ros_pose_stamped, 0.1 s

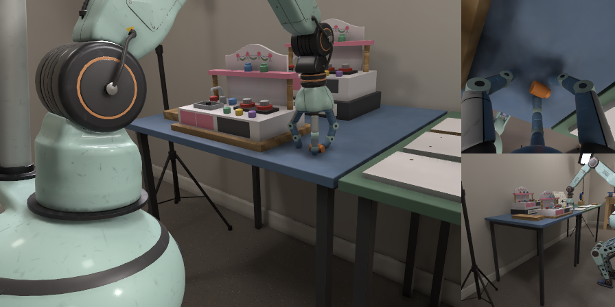R 484 -25 777, 1 -3 -100, 9 -100 4, 52, tips 0 -45 147, 22 14 145, -28 13 148. Base. Camera -242 -501 1060, 64 70 -32, 72 -69 -7
pose: {position: {x: 0.4844, y: -0.0252, z: 0.7767}, orientation: {x: 0.999, y: 0.045, z: 0.005, w: 0.017}}
gripper: {position: 0.0522}
thumb: {thumb_x: 0.0000, thumb_y: -0.0453, thumb_z: 0.1471}
index: {index_x: 0.0218, index_y: 0.0145, index_z: 0.1455}
middle: {middle_x: -0.0278, middle_y: 0.0134, middle_z: 0.1477}
base: {forward: 0.0000, left: 0.0000, turn_left: 0.000}

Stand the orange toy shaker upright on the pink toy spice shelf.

gripper: {position: 0.0542}
index: {index_x: 0.0245, index_y: 0.0141, index_z: 0.1461}
middle: {middle_x: -0.0279, middle_y: 0.0156, middle_z: 0.1467}
base: {forward: 0.0001, left: 0.0002, turn_left: 0.000}
